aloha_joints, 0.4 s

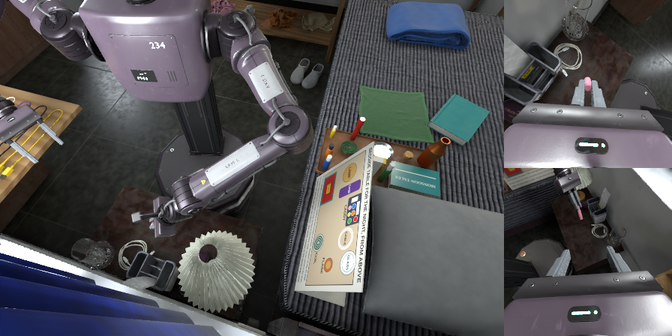R joints 72 131 -80 138 -42 35 -124, 307 -325 355, 40 58 -71, 82 -57 0, 70. L joints 80 30 -108 95 -36 9 -101, 450 -41 166, -5 -60 -80, -96 -20 21, 11. Torso joints 508. Base. Camera 717 295 973, -51 -3 -86, -4 100 -1
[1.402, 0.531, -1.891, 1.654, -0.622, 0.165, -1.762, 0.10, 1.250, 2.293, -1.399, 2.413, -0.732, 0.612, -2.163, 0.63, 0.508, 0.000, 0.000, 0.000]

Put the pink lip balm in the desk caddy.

[1.612, 0.185, -2.020, 1.254, -0.856, 0.350, -2.037, 0.06, 1.251, 2.295, -1.399, 2.415, -0.732, 0.612, -2.163, 0.63, 0.508, 0.000, 0.000, 0.000]
